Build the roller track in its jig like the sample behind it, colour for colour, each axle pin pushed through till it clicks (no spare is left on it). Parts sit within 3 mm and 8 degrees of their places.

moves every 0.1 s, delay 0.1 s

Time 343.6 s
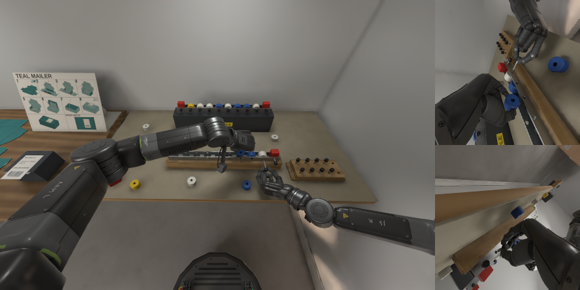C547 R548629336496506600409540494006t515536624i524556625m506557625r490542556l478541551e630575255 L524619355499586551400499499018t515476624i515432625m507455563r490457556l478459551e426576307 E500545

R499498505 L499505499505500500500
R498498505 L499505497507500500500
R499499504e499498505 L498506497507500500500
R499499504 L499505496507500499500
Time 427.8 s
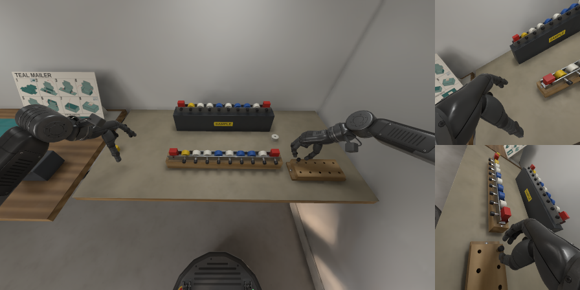C547 R587623351497600496414500551027t515526624i524568625m507568625r490541566l478539560e627553271 L416600343521598500499500400096t515513623i524394624m506394626r490460566l479461560e371581254 E500545

R500502499t500505500i500496500m500496500
R499508499499500500500
R499511499t500505500i500496500m500496500
R499511499t500504500i500496500m500496500
R499507499t500504500i500496500m500496500
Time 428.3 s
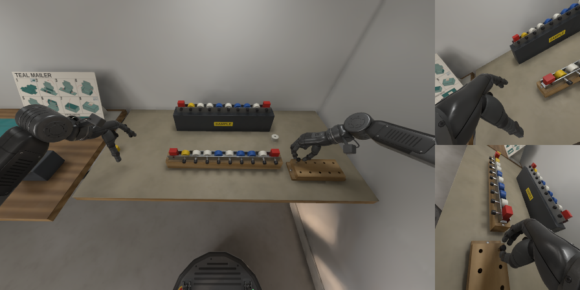C547 R587626351497600495414500551018t515531624i524564625m507564625r490541566l478539560e627554272 L416600343521598500499500400096t515513623i524394624m506394626r490460566l479461560e371581254 E500545

Rt500505500i500495500m500496500
R500500499t500505500i500495500m500496500
Rt500500499i500496500m500496500
Rt500506498i499498499m499498499r500500499l500500499
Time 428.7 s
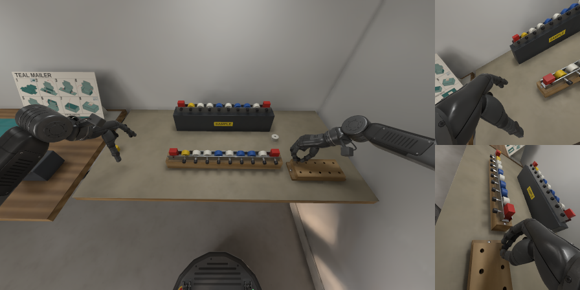C547 R587628351497600495414500551009t515535625i524559626m507560625r490541566l478539560e627555272 L416600343521598500499500400096t515513623i524394624m506394626r490460566l479461560e371581254 E500545

Rt501514495i499496498m499496498r500500497l501500497
R500497499t502520493i499494497m499494496
R500493499i499493497m500493496r500500497l501501497
R500487500t502516494i498491497m500492496r500500497
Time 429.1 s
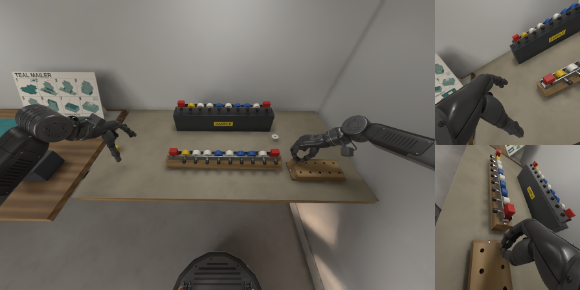C547 R587628350497600495414500551006t515537624i524558625m506559625r490541564l479539557e627555272 L416600343521598500499500400096t515513623i524394624m506394626r490460566l479461560e371581254 E500545

R500482500l500500498
R500478500r500500497l500500498
R500476499l500500498e502488496
R495474497502499499500
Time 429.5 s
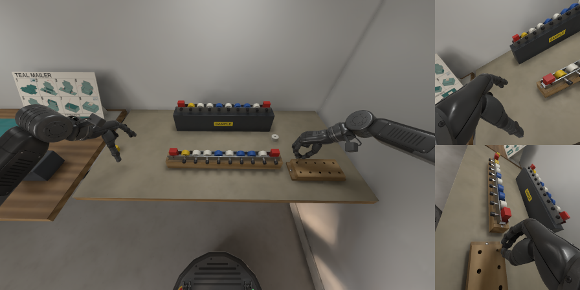C547 R587622350497600495414500551006t515538624i524558625m506559624r490540560l479540555e627553271 L416600343521598500499500400096t515513623i524394624m506394626r490460566l479461560e371581254 E500545

R488473495506497497500r500501497l500501498
R476475491509495495500
R464478487512493494500
R452483483515492493500m500492497r500501499l500501499
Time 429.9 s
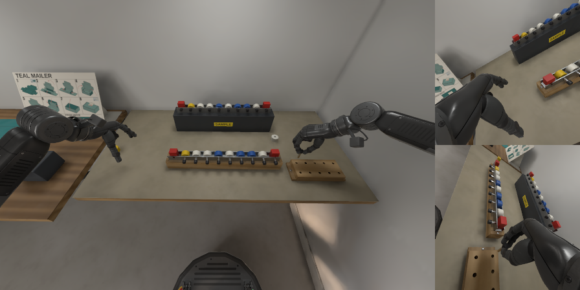C547 R582613349501600502412500548006t515538624i524558625m506559624r490541557l478541552e629549268 L416601344521598500499500400096t515513623i524394624m506394626r490460566l479461560e371581254 E500545

R445487482516491492500
R441491481517491492500e497490506
R440494481517490492500e492489514
R441497481517490492500
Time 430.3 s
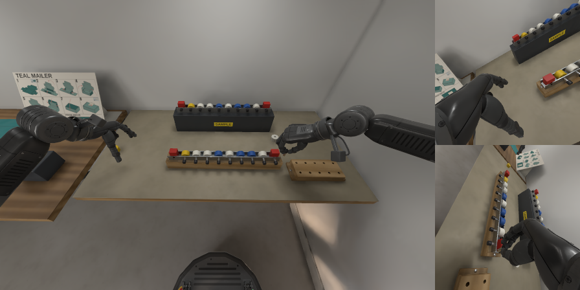C547 R562607344510597524407501537006t515538624i524558625m506559625r490542556l478542551e629546267 L416601344521598500499500400096t515513623i524394624m506394626r490460566l479461560e371581254 E500545

R440498482517490492500
R440500483517491492500
R441501484518491492500
R441503485518491493500
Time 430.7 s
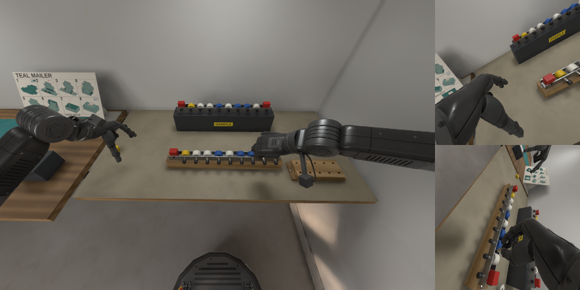C547 R539606337516587547403505525006t515538624i524558625m506559625r490542556l478542551e623544278 L416601344521598500499500400096t515513623i524394624m506394626r490460566l479461560e371581254 E500545

R441504486518491493500e456516547
R441505486518491492500
R441505486518490492500
R441507487518490492500
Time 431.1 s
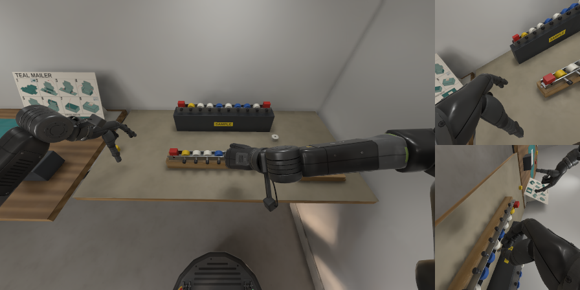C547 R515608332517571568402511514006t515538624i524558625m506559625r490542556l478542551e607550296 L416601344521598500499500400096t515513623i524394624m506394626r490460566l479461560e371581254 E500545

R441508489517491493500e430520533
R442511490517491492500e429517527
R442512491517490492500e429515519
R442515493518490492500e429519511
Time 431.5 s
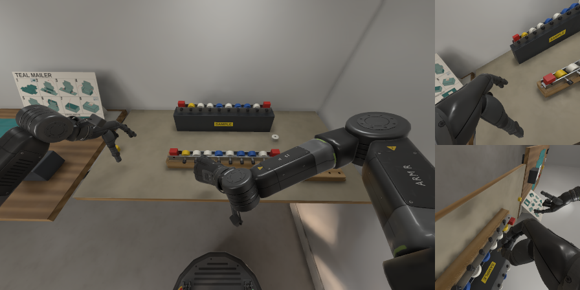C547 R492610328514551585402519505006t515538624i524558625m506559625r490542556l478542551e580558310 L416601344521598500499500400096t515513623i524394624m506394626r490460566l479461560e372581254 E500545

R443516496518490492500r499501499e433517505
R446520500517490492500t501515495e440519499
R450522505516491492500e453531492
R459524510515492493500e471540488
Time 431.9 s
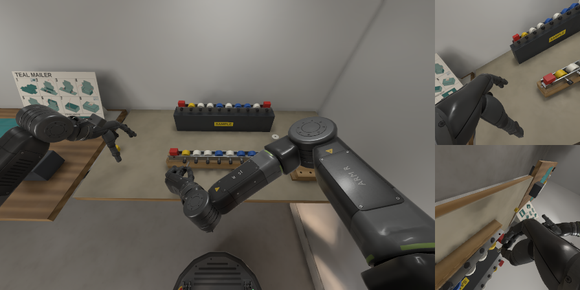C547 R469616327507528596405530498006t515537624i524558625m506559625r490543556l478542551e554565312 L417601343521598500499500400096t515513623i524394624m506394626r490460566l479461560e372581254 E500545

R471524515513493494500e486542486
R482522518510494495500e497535487
R492518517507495496500e503528489
R498513513505496497500e506519493
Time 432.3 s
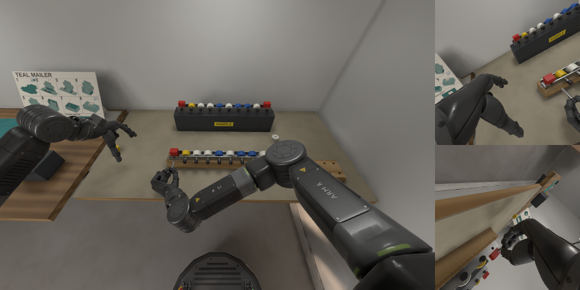C547 R455625332500510599408538496006t515537624i524558625m506559625r489543556l478542551e546580307 L417601344521598500499500400096t515513623i524394624m506394626r490460566l479461560e372581254 E500545

hold
hold
hold
hold
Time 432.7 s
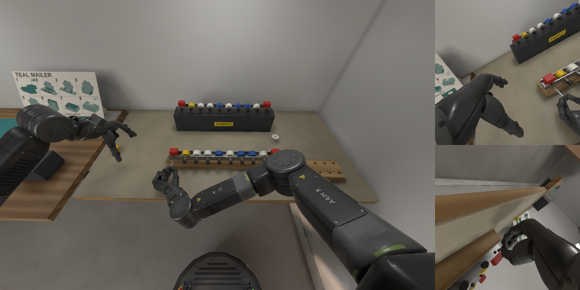C547 R453628336497506600409541495006t515537624i524558625m506559625r489543556l478542551e547585305 L417601344521598500499500400096t515513623i524394624m506394626r490460566l479461560e372581254 E500545

R502499500
R502499502
R503500504e504506497
R502500506e505509496
R502500505e505509496
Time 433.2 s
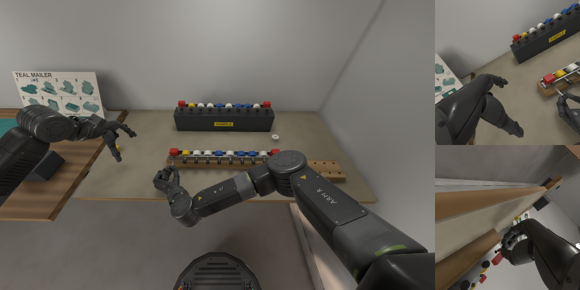C547 R454628337497506600409541495006t515537624i524558625m506559625r489543556l478542551e548585305 L417601344521598500499500400096t515513623i524394624m506394626r490460566l479461560e372581254 E500545

R501498505
R501498505
R501498506
R501499506
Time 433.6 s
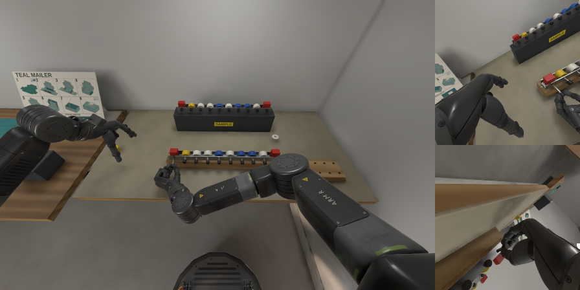C547 R454628339497506600409541495006t515537624i524558625m506559625r489543556l478542551e549587304 L417601344521598500499500400096t515513623i524394624m506394626r490460566l479461560e372581254 E500545

R501499506
R501499505
R501499505
R501500505
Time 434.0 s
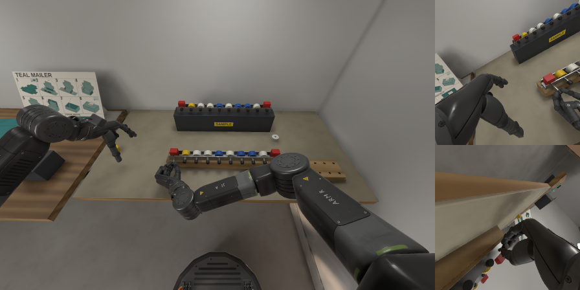C547 R454628342497506600409541495006t515537624i524558625m506559625r489543556l478542551e550587305 L417601344521598500499500400096t515513623i524394624m506394626r490460566l479461560e372581254 E500545

R501500505
R501499505
R502499507
R502499509
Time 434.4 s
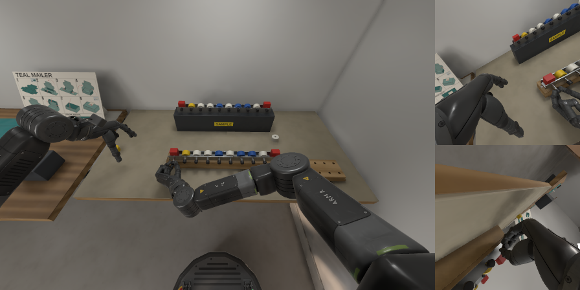C547 R454628344496506600409541494006t515537624i524558625m506559625r489543556l478542551e550587305 L417601344521598500499500400096t515513623i524394624m506394626r490460566l479461560e372581254 E500545

R502499510
hold
hold
hold
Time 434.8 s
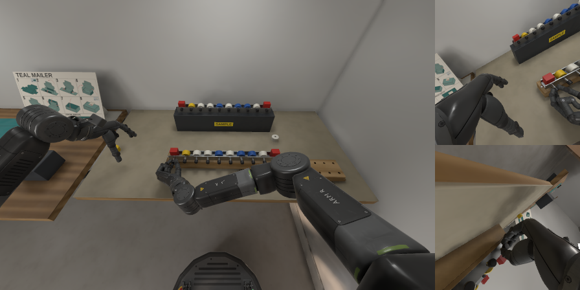C547 R454628345496506600409541494006t515537624i524557625m506559625r489543556l478542551e550587305 L417601344521598500499500400096t515513623i524394624m506394626r490460566l479461560e372581254 E500545

hold
R502499501t501509497i499494498m500495498
R502499499t500502500i500499500m500499500
R502499499t500499500i500501500m500501500
Rt500499500i500502500m500502500
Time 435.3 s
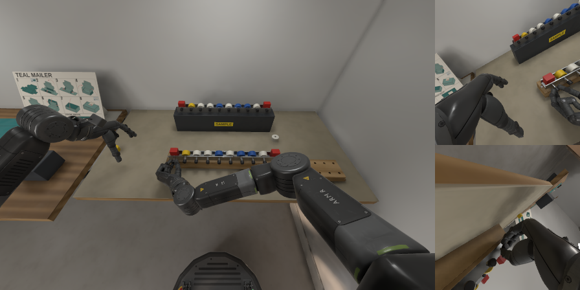C547 R454628345497506600409541494008t515536624i524558625m506559625r489543556l478542551e550587305 L417601344521598500499500400096t515513623i524394624m506394626r490460566l479461560e372581254 E500545

R501499498t500498500i500502500m500502500
R501499497t500498500i500502500m500502500
R501499492t500492500i499507500m500507500r500499502l500499502
R501499487t500487500i500512500m500513500r500499504l500499503
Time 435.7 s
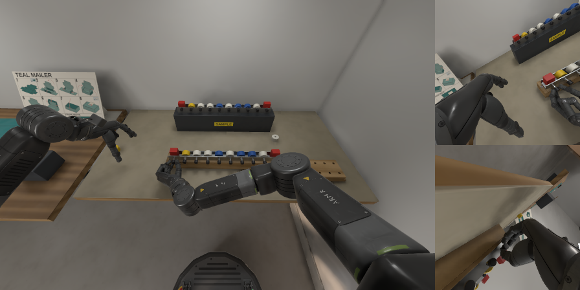C547 R454628344497506600409541495013t514534624i524561625m506562625r489543556l478542551e550587305 L417601344521598500499500400096t515513623i524394624m506394626r490460566l479461560e372581254 E500545

R501499483t500483500i500516500m500516500r501497505l501498505
R501499482500501501500t500482500i500517500m500517500r500499506l501499503
R502497483497503504500t501482500i500517500m500517500l500500503e497505497
R505495486494507508500i500512500m500510500r500501503l500500502e499507496
